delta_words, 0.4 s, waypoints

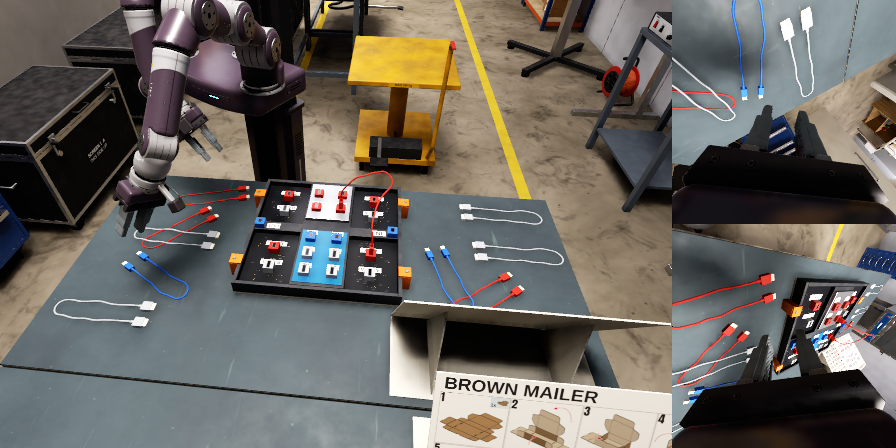R -350 676 1005, 59 77 -26, 80 -52 30, 34. L -461 658 680, -48 86 -17, -52 -44 -73, 34. Base. Camera 837, 0 69 72, 100 0 0

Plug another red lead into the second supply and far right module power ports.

R right 6 down 42 near 15 tipaway 15 cw 16 tipright 4 L right 20 down 54 away 8 tipnear 2 ccw 25 tipright 7 B500500500
